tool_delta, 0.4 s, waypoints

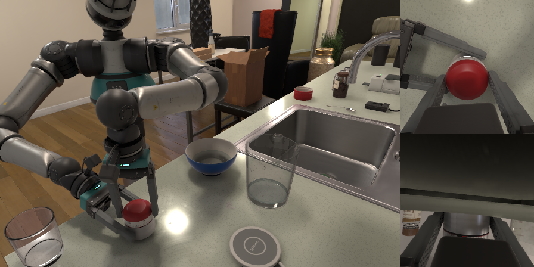R -144 417 409, 84 33 -43, 45 0 89, 62. L -147 380 410, 0 100 1, 100 0 4, 62. Camera 437, -2 45 89, 100 4 0

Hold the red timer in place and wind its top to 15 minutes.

R500500500500500500490 L500500500501499531490
